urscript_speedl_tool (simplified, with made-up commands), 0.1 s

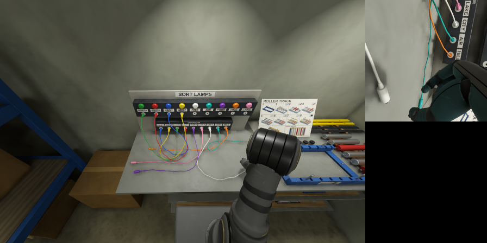R 385 660 361, 64 71 30, -42 -1 91, 17, tips 13 19 104, 13 60 105, 5 37 62. Base. Head 0 42. Camera 741, 0 66 75, 100 0 0

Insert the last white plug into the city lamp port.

speedl(in_tool([0.024, 0.003, 0.027, 0.00, 0.00, 0.00]), a=5)
rq_move(202)
set_thumb([0.000, 0.000, 0.000])
set_index([0.000, 0.000, 0.000])
set_middle([0.000, 0.000, 0.000])
set_base([0.000, 0.000, 0.00])
set_head([0.00, 0.00])
